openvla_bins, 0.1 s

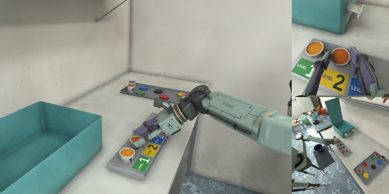R -21 139 722, -81 53 26, 4 -38 92, 47. Base. Camera 459, 5 -92 -38

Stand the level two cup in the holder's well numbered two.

128 129 128 128 128 128 96 128 128 128
